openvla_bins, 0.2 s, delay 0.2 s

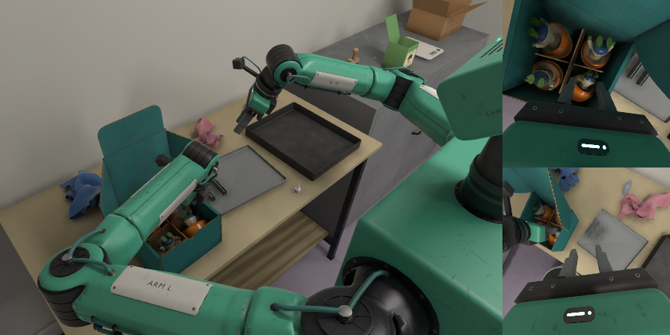R -30 -117 1010, -51 62 60, 11 -64 76, 35. L -175 107 1017, -26 60 76, 51 -58 63, 42. Base. Camera 906, 4 -74 -68

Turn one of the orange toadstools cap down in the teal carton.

128 128 128 128 128 128 82 126 130 131 136 140 121 105 128 128 128
